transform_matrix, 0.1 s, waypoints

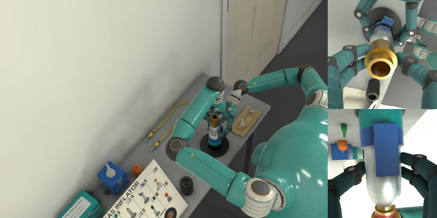R 425 -60 115, 1 91 -41, -100 1 0, 41, tips 0 -28 145, 12 30 146, -12 29 147. L 422 -55 216, 1 0 -100, -98 -20 -1, 34, tips 0 26 145, 12 -24 146, -12 -26 146. Base. Camera -132 773 1637, 44 -42 -80, -78 -61 -11
right matrix: -0.001 -1.000 0.006 0.425 -0.409 0.006 0.912 -0.060 -0.912 -0.001 -0.409 0.115; gripper: 0.041; thumb: 0.000 -0.028 0.145; index: 0.012 0.030 0.146; middle: -0.012 0.029 0.147
left matrix: 0.204 -0.979 0.009 0.422 -0.979 -0.204 -0.005 -0.055 0.006 -0.008 -1.000 0.216; gripper: 0.034; thumb: 0.000 0.026 0.145; index: 0.012 -0.024 0.146; middle: -0.012 -0.026 0.146
base: 0.000 0.000 0.000

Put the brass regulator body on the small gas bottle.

right matrix: 0.005 -1.000 -0.003 0.425 -0.412 -0.004 0.911 -0.061 -0.911 -0.004 -0.412 0.116; gripper: 0.027; thumb: 0.000 0.002 0.132; index: 0.012 0.003 0.137; middle: -0.012 0.002 0.138
left matrix: -0.443 -0.896 0.008 0.421 -0.896 0.443 -0.001 -0.053 -0.002 -0.007 -1.000 0.215; gripper: 0.019; thumb: 0.000 0.009 0.140; index: 0.012 -0.012 0.143; middle: -0.012 -0.013 0.143
